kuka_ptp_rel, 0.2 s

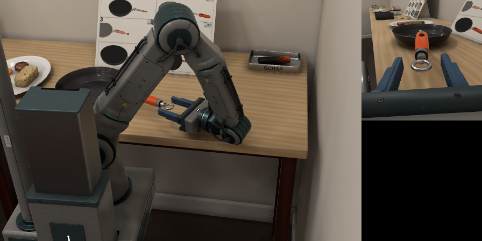R joints 83 30 10 131 44 100 12, 267 -162 922, 46 89 -2, 89 -45 9, 57. Torso joints 381. Base. Camera -997 -391 1723, 82 13 -55, 13 -99 -3

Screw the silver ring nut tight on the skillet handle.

PTP_REL {A1 4.42, A2 0.57, A3 5.12, A4 -0.06, A5 -0.59, A6 -1.78, A7 -23.81}
